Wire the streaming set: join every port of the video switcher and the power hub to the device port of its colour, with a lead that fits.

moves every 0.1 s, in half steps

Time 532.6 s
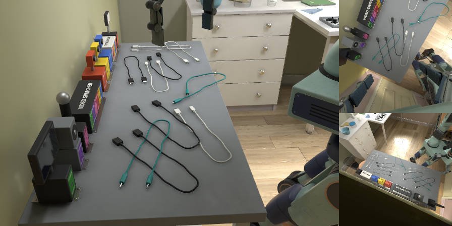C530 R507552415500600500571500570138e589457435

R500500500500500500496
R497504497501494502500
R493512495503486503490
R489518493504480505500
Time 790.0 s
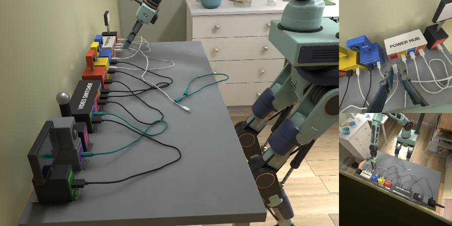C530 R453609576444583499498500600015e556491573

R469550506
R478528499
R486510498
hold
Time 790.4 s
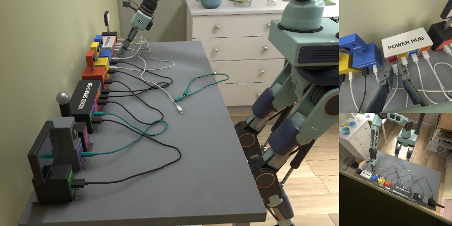C530 R447616577444583498497500600015e550498574

hold
R500500498
hold
hold
hold
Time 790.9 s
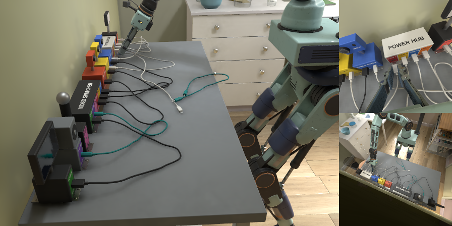C530 R447616577444583498497500600015e550498574

R494500499498496502500
R488498498497494504500
R488498500
R490498499
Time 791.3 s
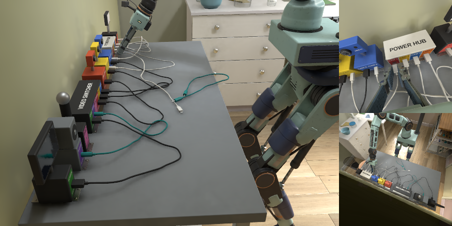C530 R445616577443582496495501600015e551500577

R490500501
R486498500
R480498499
R474496498
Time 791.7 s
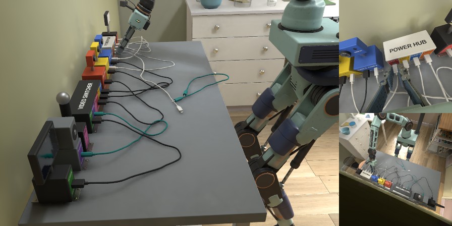C530 R444616577444583496495501600015e550501577

R468494498
R464494497
R464494497
hold
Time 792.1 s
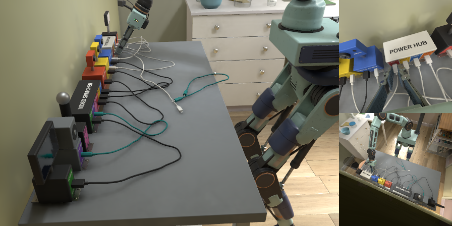C530 R443616577446584496495502600015e549502576

hold
hold
hold
hold
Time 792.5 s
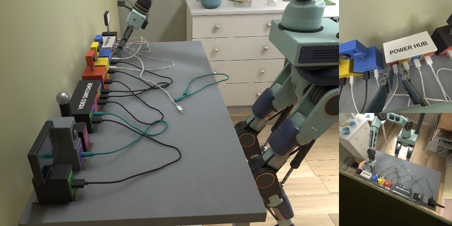C530 R443616577446584496495502600015e549502576

hold
hold
R486494498
R498494498
R502494498
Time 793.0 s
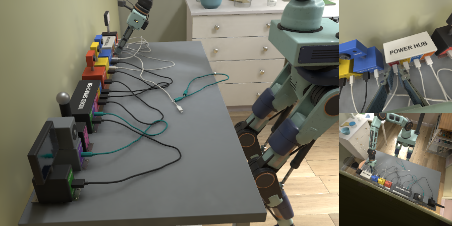C530 R443616577444583496495501600015e549501576

R504494499
hold
hold
hold
R502492498500498502510
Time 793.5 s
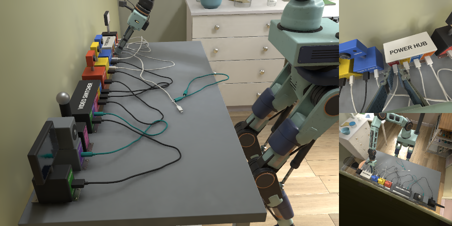C530 R443616577443582496495501600015e550501576

R500492498500498502507
hold
hold
hold
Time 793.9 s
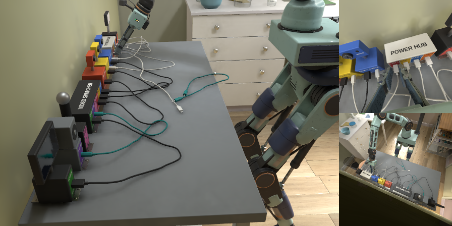C530 R443615576443582496494501600022e550500577

hold
hold
hold
R508486501
R518470500
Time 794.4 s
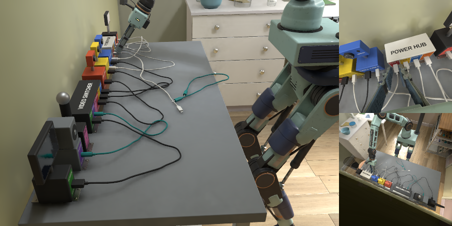C530 R444613577442582496494501600022e551500577

R532450490500494500500
R543444478500488500500
R546460460500478500500
R543484439500466498500
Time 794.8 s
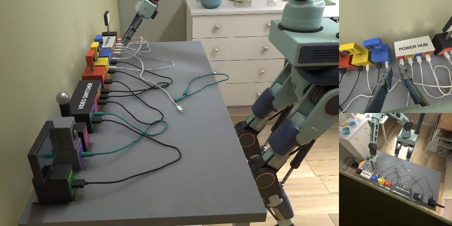C530 R453603570443582489482501598022e561491579

R536498432500462498500
R536502430500460500500
R536502430498460500500
R536502432498462500500
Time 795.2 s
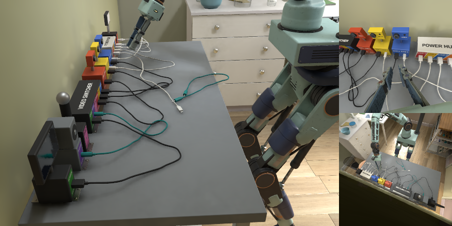C530 R461603555449582473454500589022e566494587

R536504432498462500500
R536502432500462500500
R536502432500462500500
R534502432498464500500
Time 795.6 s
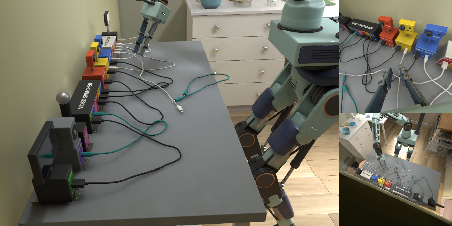C530 R469604540459582460431500572022e568499592

R534504432498462500500
R536504432500462500500
R536502432500462500500
R536502430500462500500
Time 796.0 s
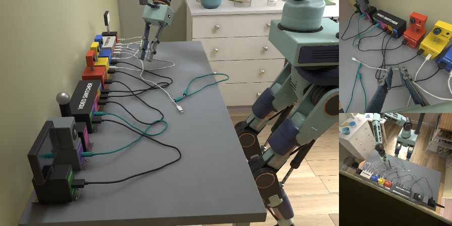C530 R477605525471582450413500550022e566504594

R534502430498462500500
R534502430498462500500
R536502432500464500500
R536502432500464500500
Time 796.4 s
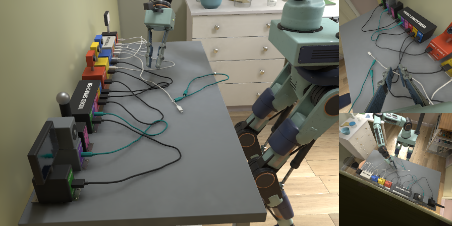C530 R485605509486582444403500523022e561509593

R536502432500462500500
R534502432500462500500
R536502432500464500500e461528478
R536502432500464500500
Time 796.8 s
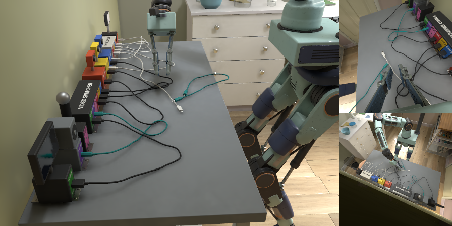C530 R492605494503582443400500495022e553514589

R536504430500462500500
R536508428500464500500
R538522427498472500500
R536532430500480500500
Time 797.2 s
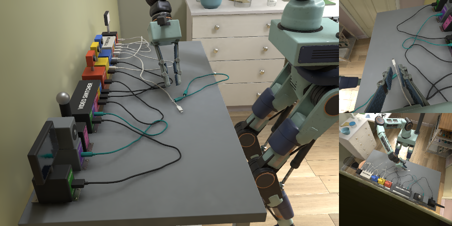C530 R501609478517582445404500471022e543519581

R527532447500488500500
R517524468
R508512487
R501504496
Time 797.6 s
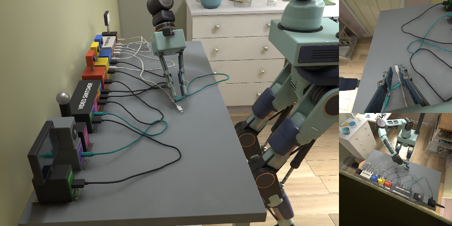C530 R504613472518582446405500467022e539521575

hold
hold
hold
R500510498500502498497
R501524496
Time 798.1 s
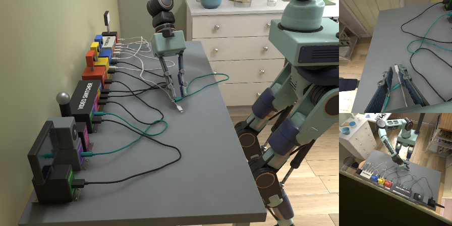C530 R504615472519582446405500468019e538522575

R501534494500502498500
R501536494
R499532496
R500522500502500500500
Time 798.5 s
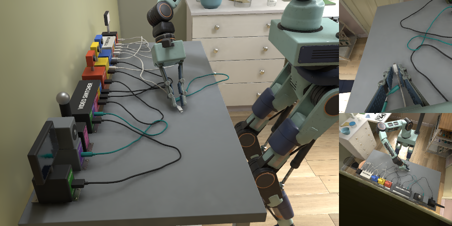C530 R504622471519582446405501469019e536526574

R500512500
R500504500
hold
R500502500500500500481
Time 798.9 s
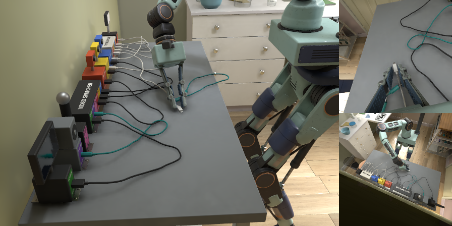C530 R504623471519582446405501469019e536526573

hold
hold
hold
hold
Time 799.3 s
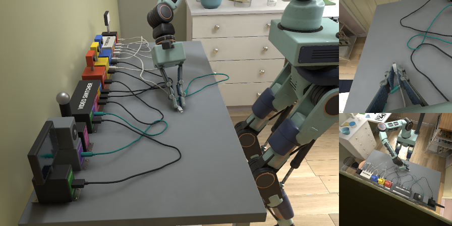C530 R504623471519582446405501469011e536526573

hold
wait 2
R486488500500502498500
R467474502500504498500e500500500
R452460510500514500500
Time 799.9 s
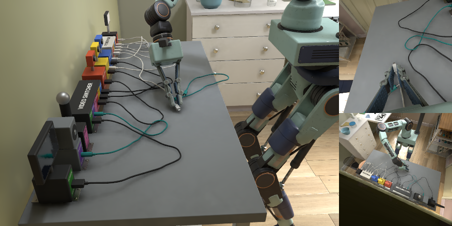C530 R500620471519582446405502470011e536526573

R445452517500528502500
R451456521500534502500
R458462525500538500500
R464468525500540500500
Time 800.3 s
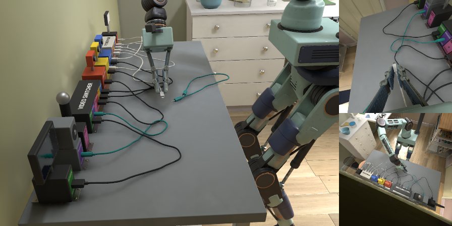C530 R490611475505582443400502494011e540517575

R468472526500538500500
R470478526500538500500
R470482528500538500500
R472486530500538500500
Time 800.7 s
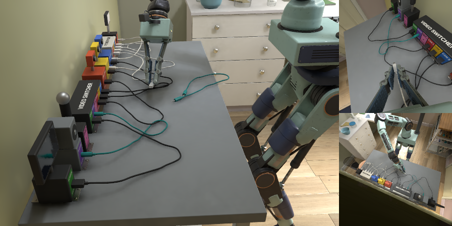C530 R483606481488582444403502524011e546506576

R472488530500538500500
R473494533502538500500
R475496533502538500500
R475498535502538500500
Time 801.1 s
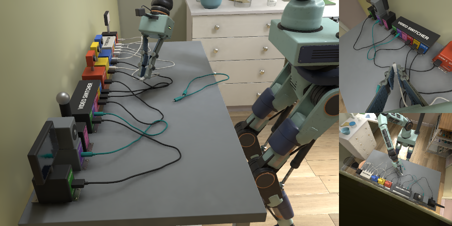C530 R477604488472582450414501551011e550495571

R475500535502538500500
R475500535502538500500
R475500535502540500500
R473500535500540500500
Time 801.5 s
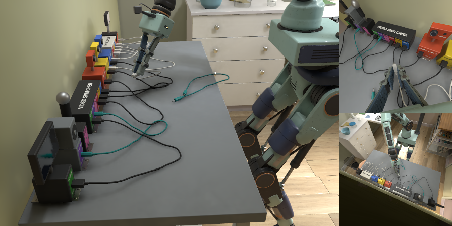C530 R471604496459583461432501573011e552485559

R473500535500538500500
R475500535502538500500
R475500537502540500500
R475500537502540500500
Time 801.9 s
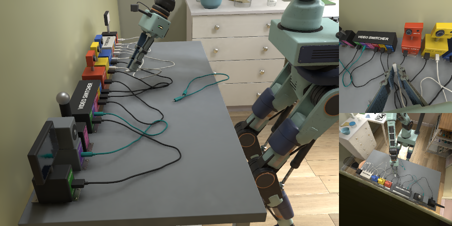C530 R466604504450583474456501590011e553478544

R473500537502538500500
R473502535502540498500
R471506532502540498500
R466524530502534500500
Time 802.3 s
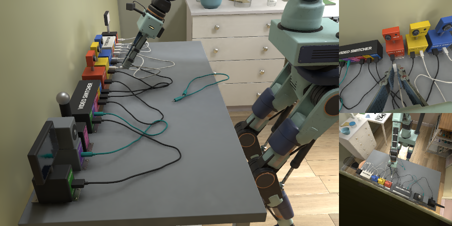C530 R460605512445583490485501599011e552477527

R461544523502526500500
R462554513502514500500
R469552502
R478534499
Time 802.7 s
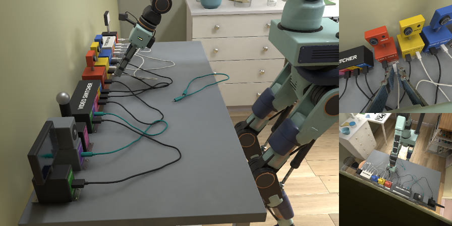C530 R452615515444583498497500600011e544486518

R486512500
R494500501
hold
R500502500
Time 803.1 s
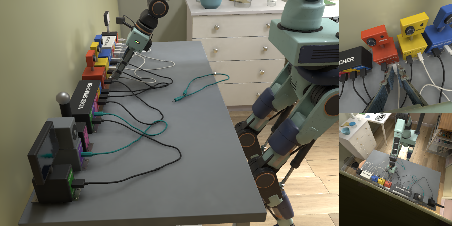C530 R450616515444583498496500600011e542488518

hold
hold
R494498499500502502500
R490496501499504504500
R488496500
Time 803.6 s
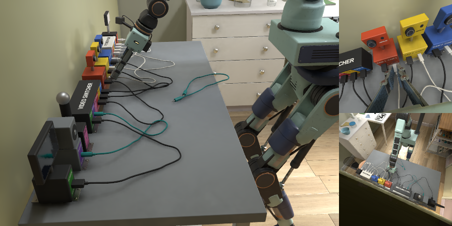C530 R448616515443582499498500600011e542489517

R488498498
R486498498
R478496499
R472494498
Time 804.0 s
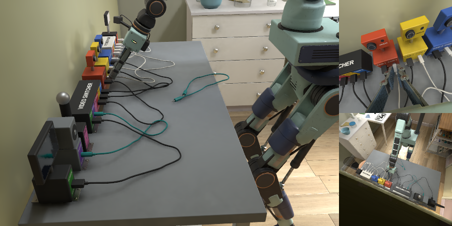C530 R447616515444583499498500600011e541489517

R466492497
hold
R468494500
R470494500499500510500
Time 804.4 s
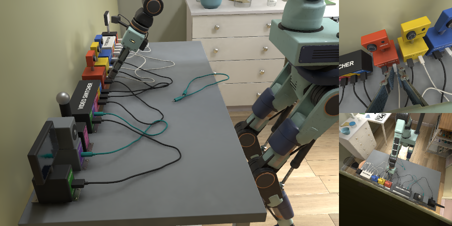C530 R447616514446584499498500600011e541490518

hold
hold
hold
hold
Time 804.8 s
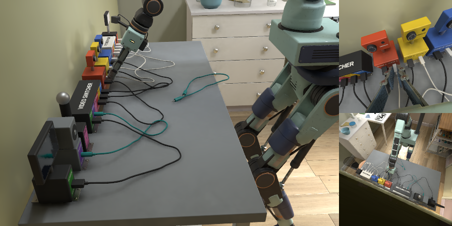C530 R446616514445584499498500600011e541490518

hold
R488494500
R500492500
R504492501
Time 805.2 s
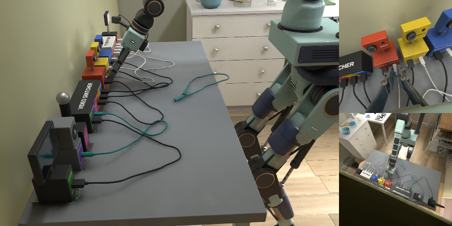C530 R446616514444583499498501600011e541489518

R506492501
hold
hold
hold
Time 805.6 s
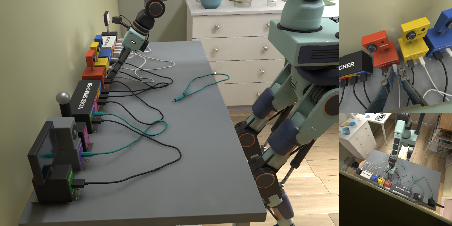C530 R446616514443582499498501600011e541489517

R504492501500500500510
R502492500500500500507
hold
hold
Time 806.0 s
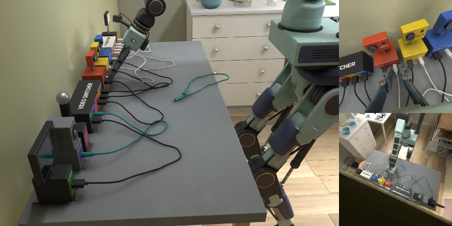C530 R446615514443582498498501600018e542489518

hold
hold
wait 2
R508486501
R518470500
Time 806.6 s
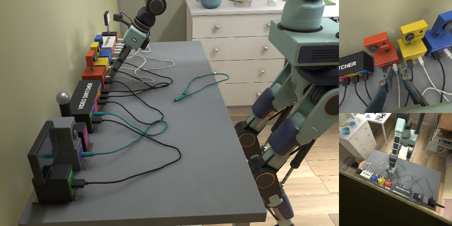C530 R447613515443582499498501600018e543488518

R534450499500494500500
R549444497500486500500
R555462493500476500500
R556484488500466500500
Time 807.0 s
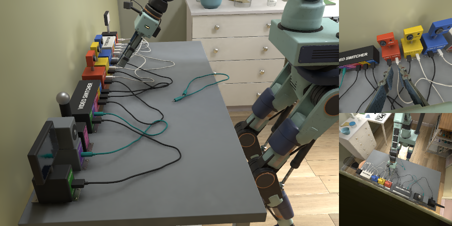C530 R458604513443582491485500599018e551478525

R552498487500460500500
R550502487498460500500
R550504487498462498500
R551504485500460498500
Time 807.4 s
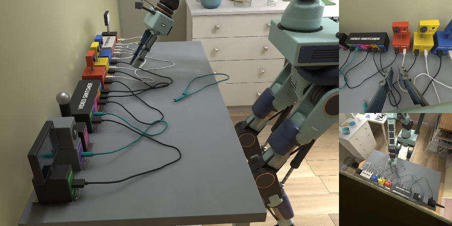C530 R470604510448582476457500590018e556476545

R551504485500460500500
R550504487498462500503
R550504487498462500500
R550502487498460500500
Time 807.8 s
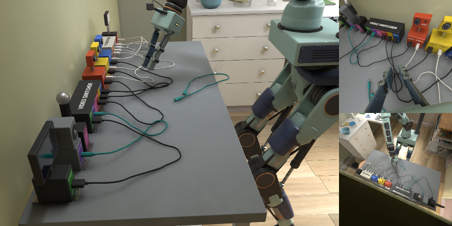C530 R481604507457582462433500574021e560481564

R548502486498462500500
R548504486498462500500
R551504485498462500500e517562583
R550504487500462500500e518562575
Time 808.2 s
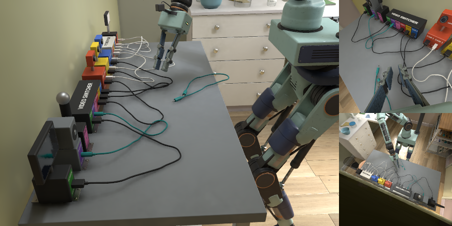C530 R492605504470582451415500552021e564491583

R552506487500462500500e514558560
R555510483498464500503
R563522480498468500503
R567534481500474498500
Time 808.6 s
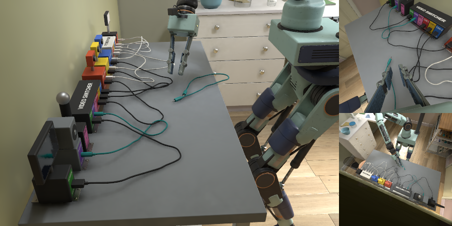C530 R505608501483582445404500529024e566502593

R555534483500486498500
R536526491
R517514496
hold
